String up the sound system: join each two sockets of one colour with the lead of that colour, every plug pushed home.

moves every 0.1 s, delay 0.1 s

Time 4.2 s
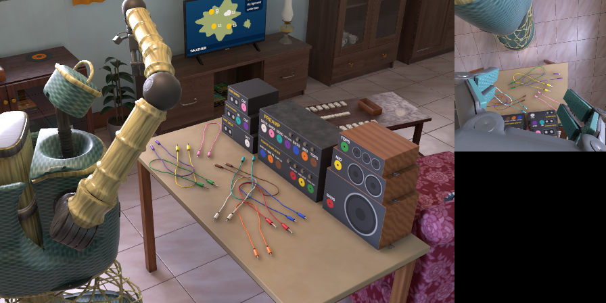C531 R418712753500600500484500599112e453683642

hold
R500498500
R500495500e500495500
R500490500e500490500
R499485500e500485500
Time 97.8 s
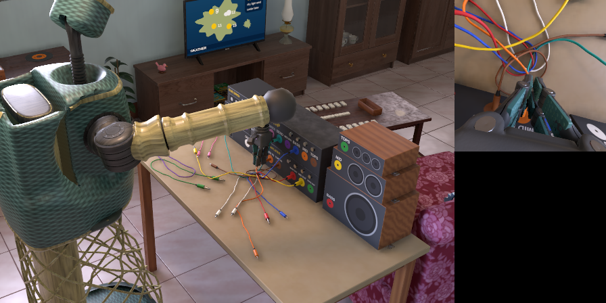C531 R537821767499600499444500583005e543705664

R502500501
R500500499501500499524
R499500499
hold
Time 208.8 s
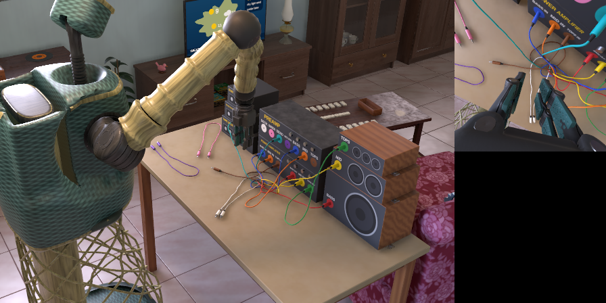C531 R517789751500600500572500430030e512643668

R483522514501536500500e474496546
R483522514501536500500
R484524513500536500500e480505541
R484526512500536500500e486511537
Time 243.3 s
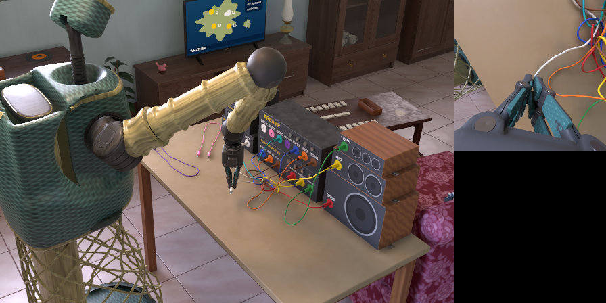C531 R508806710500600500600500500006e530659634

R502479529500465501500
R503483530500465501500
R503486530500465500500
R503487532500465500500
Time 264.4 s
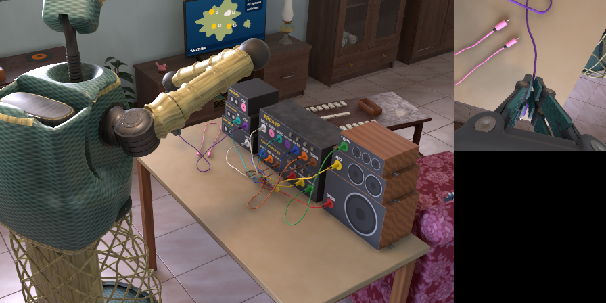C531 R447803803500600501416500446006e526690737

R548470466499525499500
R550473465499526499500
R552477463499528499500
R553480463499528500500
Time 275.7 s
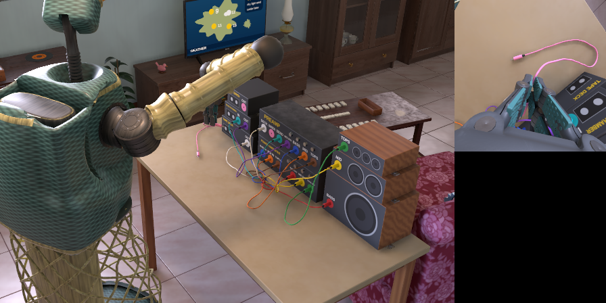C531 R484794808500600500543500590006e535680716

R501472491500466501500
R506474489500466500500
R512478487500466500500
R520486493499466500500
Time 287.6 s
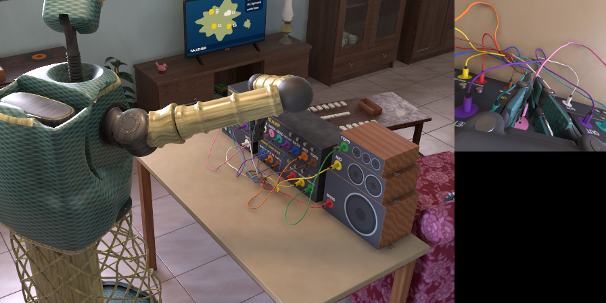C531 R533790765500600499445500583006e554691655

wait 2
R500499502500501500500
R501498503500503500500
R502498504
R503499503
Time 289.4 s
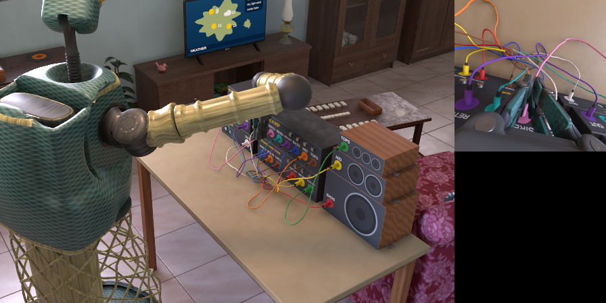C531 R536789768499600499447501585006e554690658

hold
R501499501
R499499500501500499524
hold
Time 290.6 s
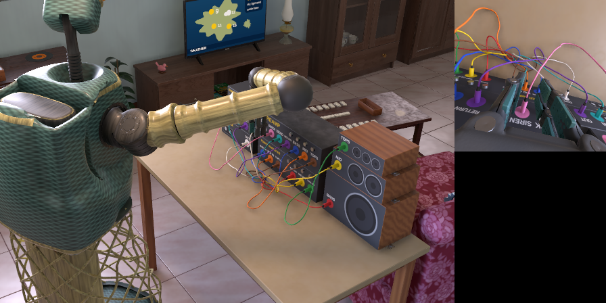C531 R531781764500600500447500585030e553688652

R454479472
R452485470
R452490469
R456496471
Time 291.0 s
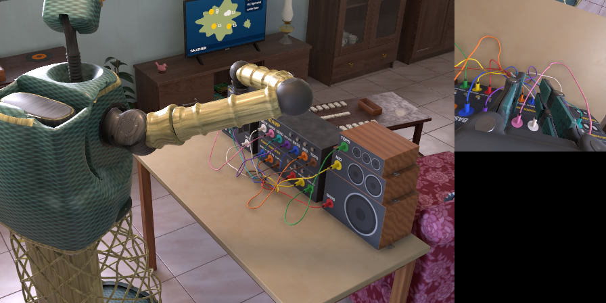C531 R512771752500600500447500585030e552687642

R463500476
R472503483
R481505489
R490504494
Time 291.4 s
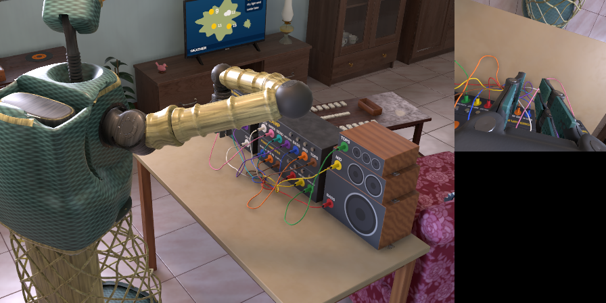C531 R497771742500600500447500585030e551686638

R497502498
hold
hold
hold
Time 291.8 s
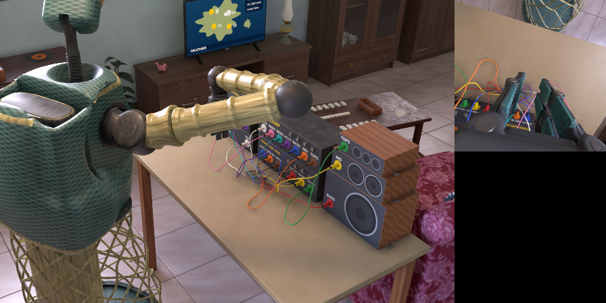C531 R494772740500600500447500585030e552687638

hold
hold
hold
hold
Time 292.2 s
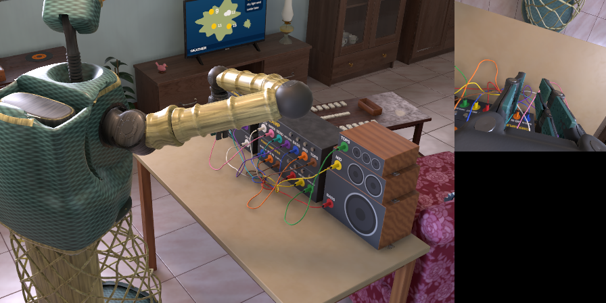C531 R494772740500600499447500585030e552687638

hold
hold
hold
hold
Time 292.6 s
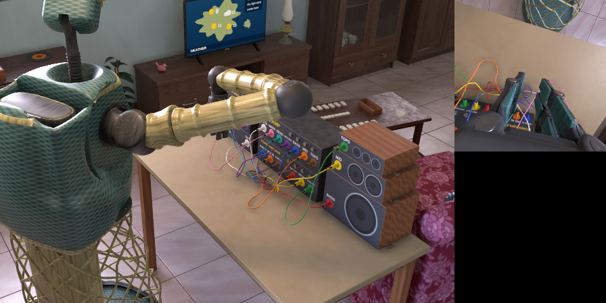C531 R494772740500600499447500585030e552687639

done
